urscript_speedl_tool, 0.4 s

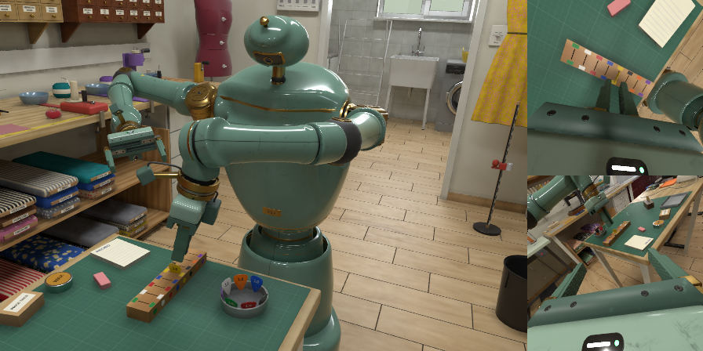R -287 339 973, 40 24 -89, -92 15 -37, 110. L -130 392 659, -24 97 6, 11 -3 99, 15. Camera 464, 1 35 94, 100 -4 0

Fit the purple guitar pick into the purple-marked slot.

speedl(in_tool([0.000, 0.000, 0.000, 0.00, 0.00, 0.00]), a=5) # right
rq_move(0) # right
speedl(in_tool([-0.042, -0.024, -0.035, 0.25, -0.20, -1.21]), a=5) # left
rq_move(220) # left
